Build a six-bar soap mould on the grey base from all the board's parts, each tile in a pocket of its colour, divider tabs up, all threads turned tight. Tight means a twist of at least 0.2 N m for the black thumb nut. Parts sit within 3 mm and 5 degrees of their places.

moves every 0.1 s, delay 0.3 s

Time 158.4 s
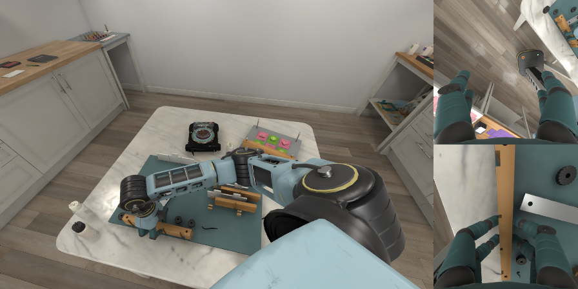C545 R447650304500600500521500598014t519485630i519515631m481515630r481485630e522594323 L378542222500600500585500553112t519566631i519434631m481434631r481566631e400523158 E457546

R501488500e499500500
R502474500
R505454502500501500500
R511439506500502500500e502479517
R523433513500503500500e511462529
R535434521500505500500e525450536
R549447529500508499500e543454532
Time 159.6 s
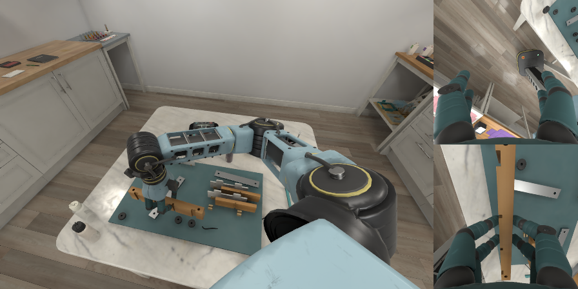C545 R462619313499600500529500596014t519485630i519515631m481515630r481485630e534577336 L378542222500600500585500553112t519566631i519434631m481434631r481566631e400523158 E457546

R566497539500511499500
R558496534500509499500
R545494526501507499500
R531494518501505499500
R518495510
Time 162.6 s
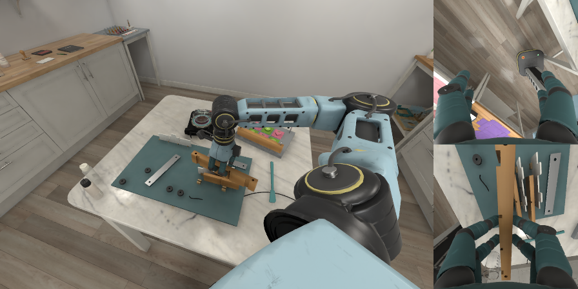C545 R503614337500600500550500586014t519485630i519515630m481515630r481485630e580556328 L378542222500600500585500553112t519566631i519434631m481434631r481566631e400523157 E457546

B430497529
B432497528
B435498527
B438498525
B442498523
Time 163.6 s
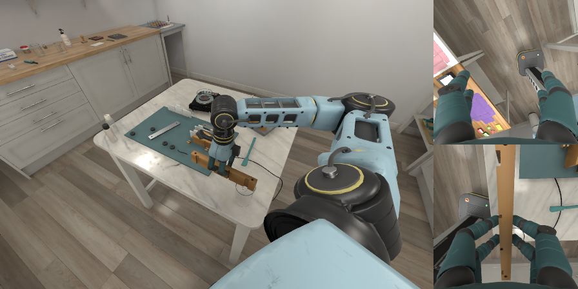C545 R502614338500600500550500586014t519485630i519515630m481515630r481485630e578556329 L378542223500600500585500553112t519566631i519434631m481434631r481566631e399522159 E457546

B484500507
B492500504
hold
hold
hold
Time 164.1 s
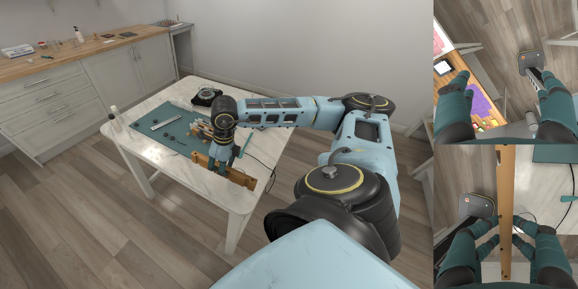C545 R502614338500600501550500586014t519485630i519515630m481515630r481485630e578556329 L378542223500600500585500553112t519566631i519434631m481434631r481566631e398522159 E457546

hold
hold
hold
B499497502
B497491505
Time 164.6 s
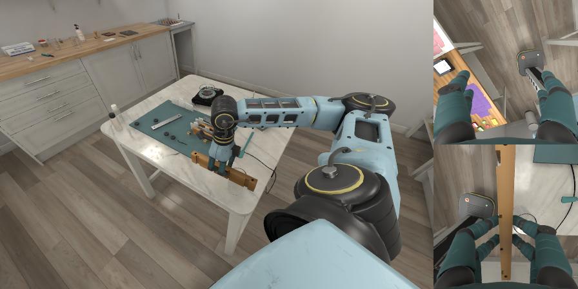C545 R503614337500600500550500586014t519485630i519515630m481515630r481485630e579556328 L378542222500600500585500553112t519566631i519434631m481434631r481566631e399522158 E457546

B495484508
B493478512
B491473515
B489467518
B488462521
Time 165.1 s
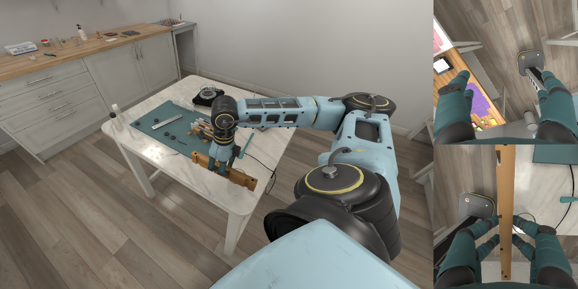C545 R503614338500600500550499586014t519485630i519515630m481515630r481485630e580556329 L378542223500600500585500553112t519566631i519434631m481434631r481566631e401522159 E457546

B487457524
B486453526
B484448528
B483444530
B482441532
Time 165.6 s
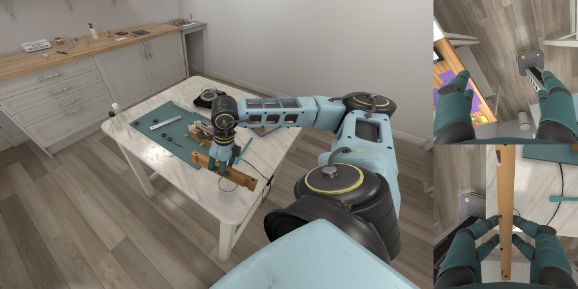C545 R503614338500600500550500586014t519485630i519515630m481515630r481485630e579556329 L378542223500600500585500553112t519566631i519434631m481434631r481566631e400523159 E457546

B481438534
B481435536
B481433537
B480432537
B479432537
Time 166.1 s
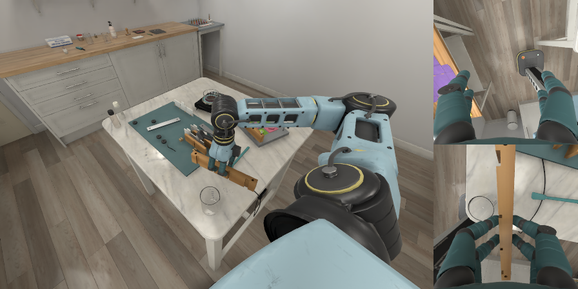C545 R503614337500600500550500586014t519485630i519515630m481515630r481485630e579556328 L378542222500600500585500553112t519566631i519434631m481434631r481566631e399522158 E457546

B479431538
B480431538
B480432537
B480434536
B481435535
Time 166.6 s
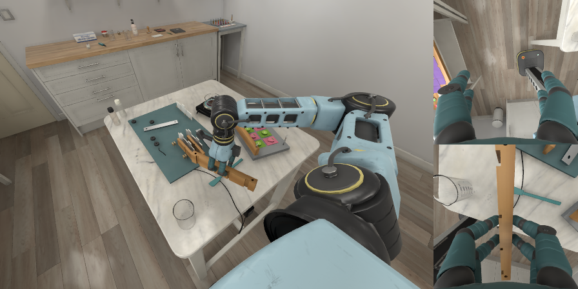C545 R503614337500600500550500586014t519485630i519515630m481515630r481485630e579556328 L378542223500600500585500553112t519566631i519434631m481434631r481566631e399522158 E457546

R500499499 B482437534
B482440533
L500500499 B483444531
B484448529
B485453526
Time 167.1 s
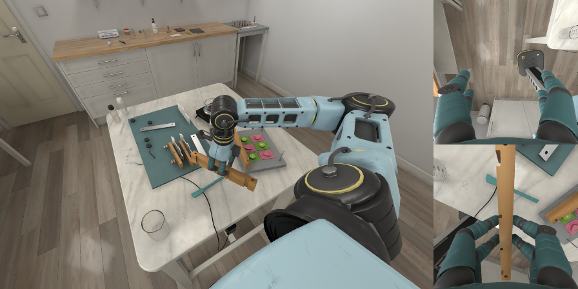C545 R502614338500600500550500586014t519485630i519515630m481515630r481485630e578556328 L378542223500600500585500553112t519566631i519434631m481434631r481566631e399522158 E457546

B486457524
B488462521
B490467518
B492473515
Rt500520491m500466478r500533479 B493478512
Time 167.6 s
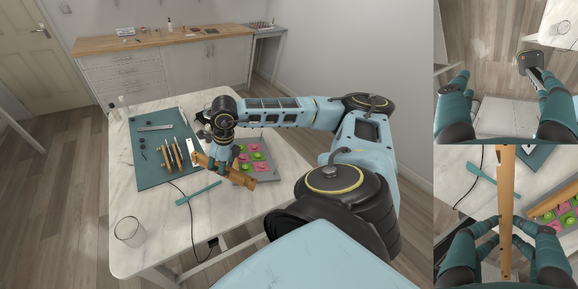C545 R502614338500600500550500586014t519485630i519515630m481515630r481485630e578556328 L378542223500600500585500553112t519566631i519434631m481434631r481566631e399522158 E457546

B495484509
B497490505
hold
hold
hold
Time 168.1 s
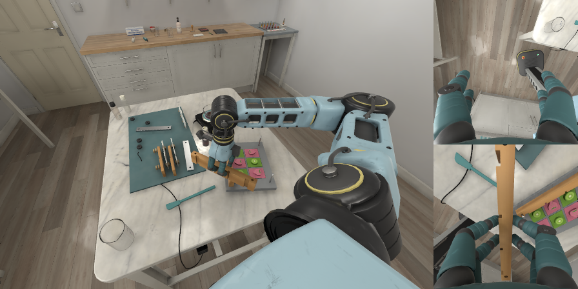C545 R502614337500600500550500586014t519485630i519515630m481514630r481485630e578556328 L378542223500600500585500553112t519566631i519434631m481434631r481566631e398522158 E457546

R502491500500501500500
R507485503500503500500
R517483511500509500500
R527487519500515500500
R534492525500520500500
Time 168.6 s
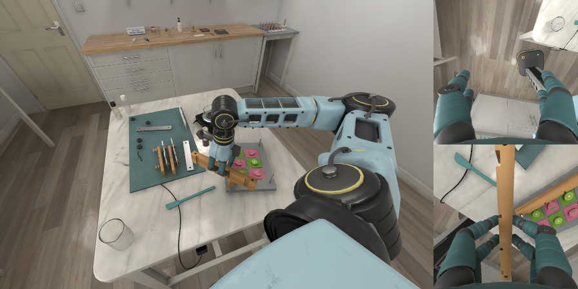C545 R503614338500600500550500586014t519485630i519515630m481514630r481485630e579556328 L378542223500600500585500553112t519566631i519434631m481434631r481566631e400522158 E457546

R538495528501522500500
R539497529501523500500
R540497529501523499500
R541498529500523499500
R541499529500523500500
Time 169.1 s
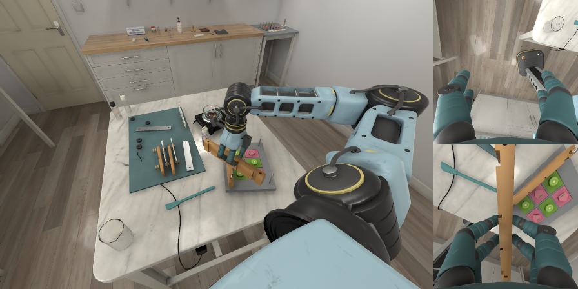C545 R513609345500600500567500574014t519485630i519515630m481514630r481485630e586548322 L378542223500600500585500553112t519566631i519434631m481434631r481566631e399522158 E457546

R541500529500523500500
R540500529501523500500
R540502529501523499500
R540506529501523499500
R540513529501523500500
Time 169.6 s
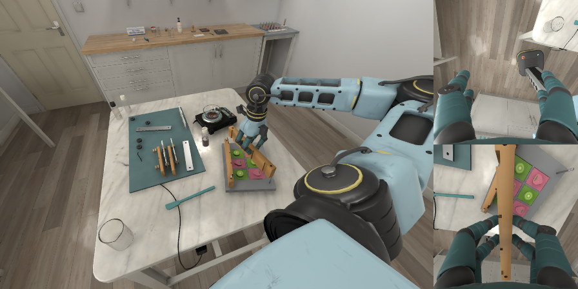C545 R529609358500600500588500548014t519485630i519515630m481514630r481485630e591541315 L378542223500600500585500553112t519566631i519434631m481434631r481566631e399522158 E457546

R539521528501522500500
R532531523501519500500
R524538516501514499500
R514536509
R506529503
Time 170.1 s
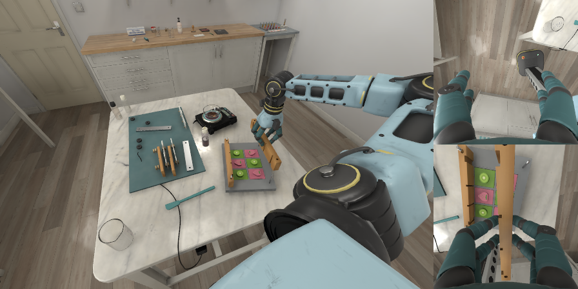C545 R545613370500600500599500517014t519485630i519515630m481514630r481485630e593539313 L378542223500600500585500553112t519566631i519434631m481434631r481566631e399522158 E457546

R502517500500501500500
hold
R500502498
hold
hold
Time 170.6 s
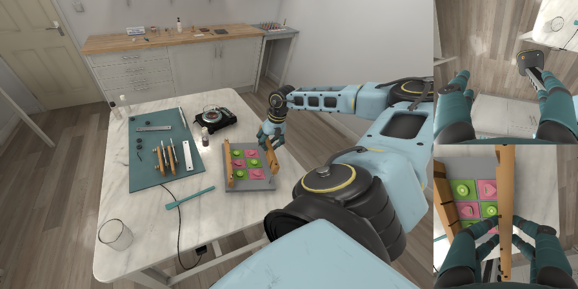C545 R552626375500600500600500505014t519485630i519515630m481514630r481485630e591542316 L378542223500600500585500553112t519566631i519434631m481434631r481566631e399522158 E457546

hold
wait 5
R502499498501500500500
R504500498
R504502498
R502504498
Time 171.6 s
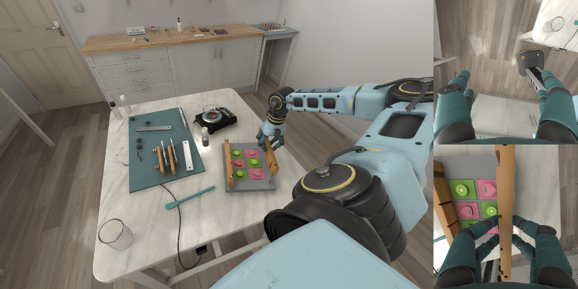C545 R551627375500600500600500504014t519485630i519515630m481514630r481485630e591542316 L378542223500600500585500553112t519566631i519434631m481434631r481566631e399522158 E457546

R501505499
R500505499
R500505499
R500505499
R500504498
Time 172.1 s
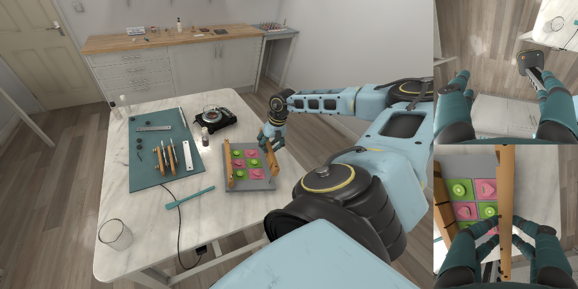C545 R552629375500600501600500504014t519485630i519515630m481514630r481485630e591542316 L378542223500600500585500553112t519566631i519434631m481434631r481566631e399522158 E457546

hold
hold
R501499499
hold
hold
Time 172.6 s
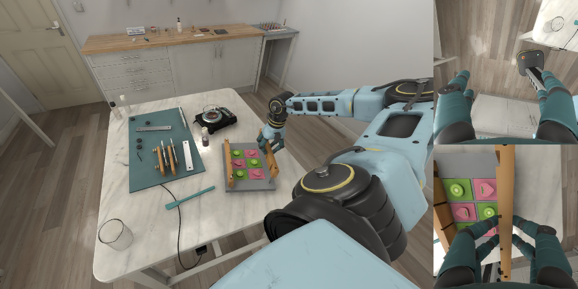C545 R552631374500600501600500504014t519485630i519515630m481514630r481485630e590542316 L378542223500600500585500553112t519566631i519434631m481434631r481566631e399522158 E457546

R500503499
R500509499
R500515499
R501519499
R501521499
R500522498
R500521499
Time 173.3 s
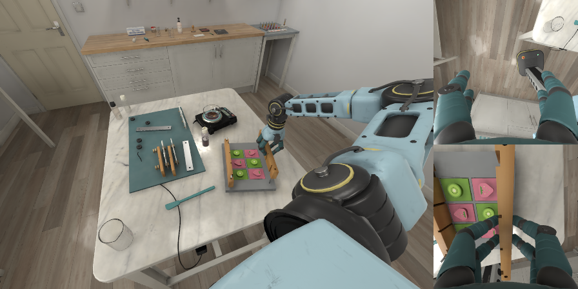C545 R552633375500600501600500504014t519485630i519515630m481514630r481485630e590543317 L378542223500600500585500553112t519566631i519434631m481434631r481566631e399522158 E457546

R501520498
R501516499
R501512499
Ri500466479r500534478
hold
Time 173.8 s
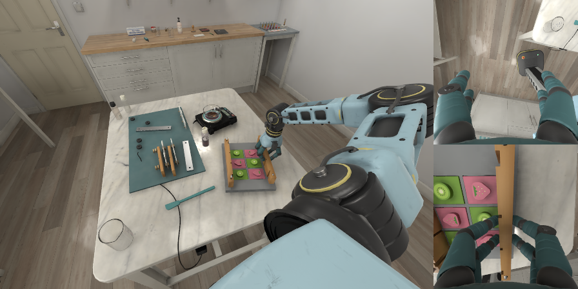C545 R553643375500600501600500504014t519485630i519514630m481514630r481485630e588547320 L378542223500600500585500553112t519566631i519434631m481434631r481566631e399522158 E457546

hold
hold
Rt500516494i500473486m500474486r500527485
Rt500505498i500490496m500490496r500510496
Rt500499500i500501500m500501500r500499500
Rt500497500i500503500m500503500r500497500
R500500499t500497500i500504500m500504500r500497500
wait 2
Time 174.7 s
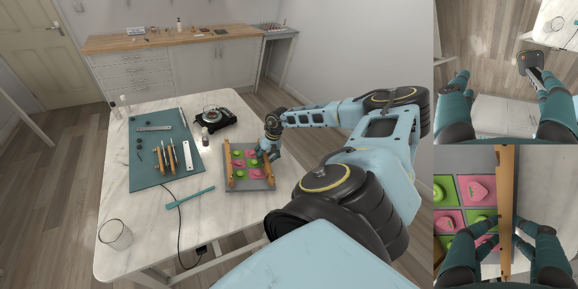C545 R553646375500600501600500504016t519483630i519515631m481515630r481483630e587549321 L378542223500600500585500553112t519566631i519434631m481434631r481566631e399522158 E457546

Rt500498500i500502500m500502500r500498500
Ri500502500m500502500
Ri500502500m500502500
Rt500499501m500502501r500499501
hold
Ri500501500
Rr500499500
hold
R501493499
R501482499
R491471497500499500500
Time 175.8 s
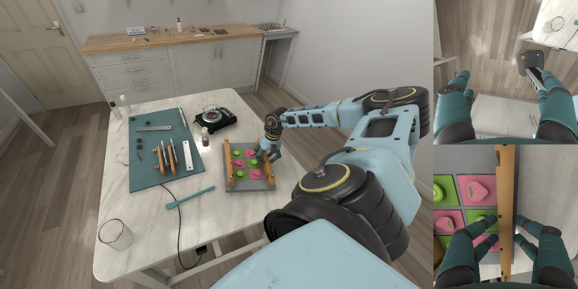C545 R553646375500600501600500504028t519478631i519522631m481522631r481478631e587549321 L378542223500600500585500553112t519566631i519434631m481434631r481566631e399522158 E457546

R472463495500498500500
R452464493499496500500
R435473490499495500500
R424484489499494500500
R420493488500494500500
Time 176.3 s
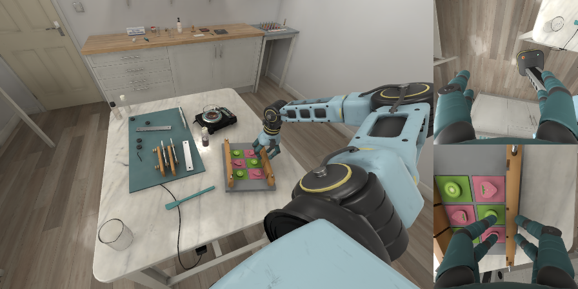C545 R548637374500600501600500506028t519478631i519522631m481522631r481478631e588546319 L378542223500600500585500553112t519566631i519434631m481434631r481566631e399522158 E457546

R418497488500494501500e463536527
R418499488500494501500e455535527
R417499488500494501500
R417499487501493500500
R417499487501493500500
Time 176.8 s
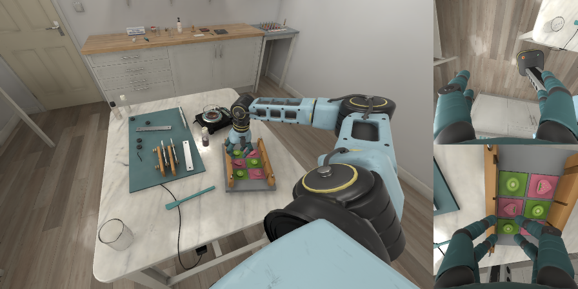C545 R517632370500600500599500514028t519478631i519522631m481522631r481478631e580557327 L378542223500600500585500553112t519566631i519434631m481434631r481566631e399522158 E457546

R417499487501493500500
R417500487500494501500
R418502487500494501500
R423505487501494501500
R431510489501494501500
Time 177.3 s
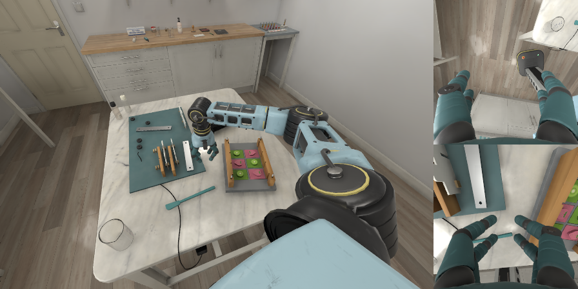C545 R482632365501600500597499523028t519478631i519522631m481522631r481478631e556570336 L378542222500600500585500553112t519566631i519434631m481434631r481566631e399523158 E457546

R448515491
R468519495
R486517497501499501500
R497512499
R501505500
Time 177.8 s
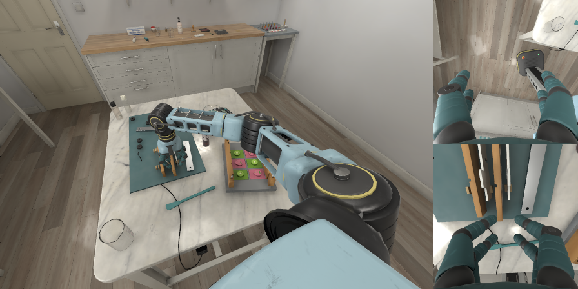C545 R454636361501600500595499530028t519478631i519522631m481522631r481478631e527575336 L378542222500600500585500553112t519566631i519434631m481434631r481566631e400523158 E457546

hold
R501500500
hold
R501501500t500501500m500499500r500501500
R502505499t500505498i500495499m500494498r500506498
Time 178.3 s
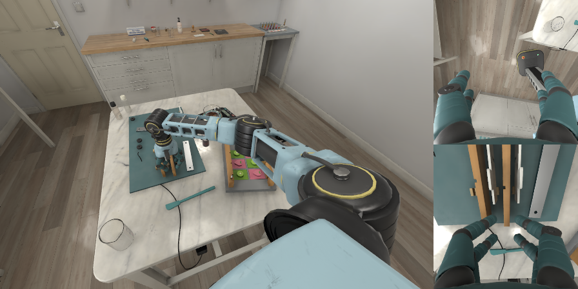C545 R451639361500600500595500531028t519478631i519522631m481522631r481478631e523576335 L378542222500600500585500553112t519566631i519434631m481434631r481566631e399523158 E457546

R503510499t500501500i500498501m500498500r500502500
R504516499i500499500
R503520500
R502519500
R502515499
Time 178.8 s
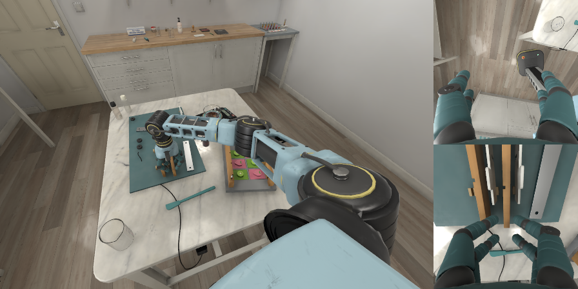C545 R451642361500600500595500531023t519481631i519520631m481519631r481481630e523577334 L378542222500600500585500553112t519566631i519434631m481434631r481566631e400523158 E457546

R502509499
hold
R501501500
hold
hold
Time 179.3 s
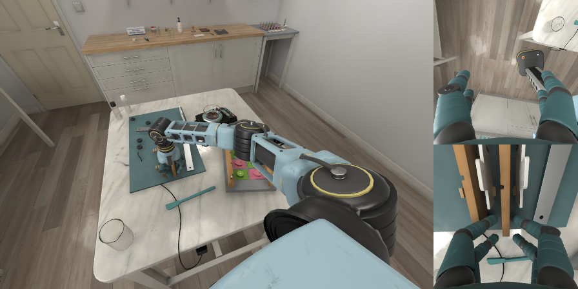C545 R452648361500600500595500531025t519480631i519520631m481520631r481480631e522579333 L378542222500600500585500553112t519566631i519434631m481434631r481566631e400523158 E457546

hold
hold
hold
R502499500
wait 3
Rt500506500i500496501m500494500r500505500
hold
Rt500506500i500496500m500494500r500505500
Rt500506500i500494500m500494500r500505500
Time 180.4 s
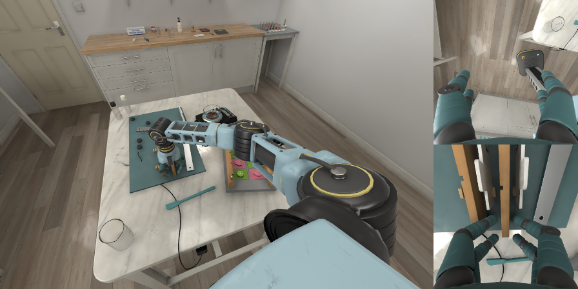C545 R452648361500600500595500531025t519480631i519520631m481520631r481480631e522579333 L378542222500600500585500553112t519566631i519434631m481434631r481566631e400523158 E457546

Rt500506500i500494500m500494500r500505500
Rt500506500i500495500m500494500r500505500
Rt500501500i500500499m500494500r500505500
Rt500500499i500500499m500494500r500505500
Rr500505500
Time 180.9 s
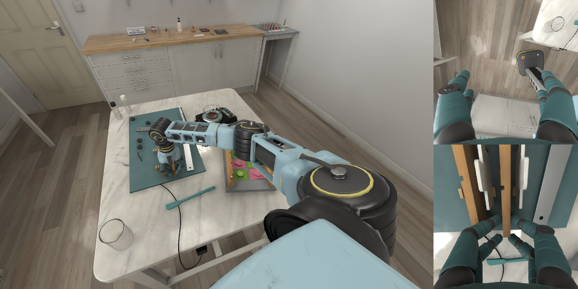C545 R452648361500600500595500531010t519489632i519514632m481511631r481487631e522579333 L378542222500600500585500553112t519566631i519434631m481434631r481566631e400523158 E457546

Rr500505500
Rt500511495i500485494m500486492r500513493
Rt500520490i500472486m500474483r500525484
Rt500525486i500464477m500466473r500533475
hold
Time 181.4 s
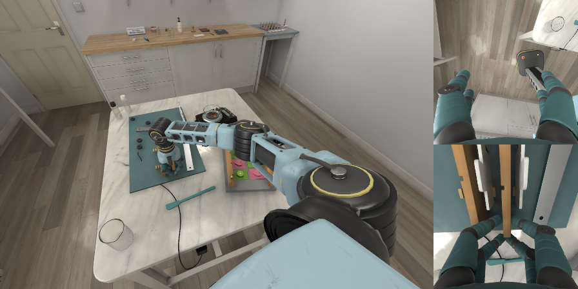C545 R452648361500600500595500531010t519489631i519515631m481506632r481493632e522579333 L378542222500600500585500553112t519566631i519434631m481434631r481566631e400523158 E457546

Rm500467475
Rm500468475
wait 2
R503499494
R505499488
R508499480
R510499475
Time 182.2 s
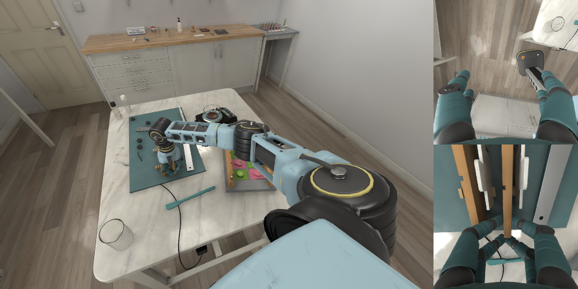C545 R452648361500600500595500531006t519492630i519513631m481504630r481494630e522579333 L378542222500600500585500553112t519566631i519434631m481434631r481566631e400523158 E457546

R510499473
R510499474
R508499479
R506499484
R504499490
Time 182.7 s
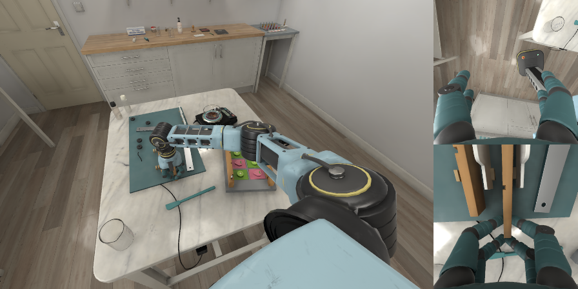C545 R454648353500600501595500531006t519492630i519513631m481504630r481494630e528580334 L378542222500600500585500553112t519566631i519434631m481434631r481566631e400523158 E457546

hold
hold
hold
hold
Rt500512494i500480490m500482489r500518490
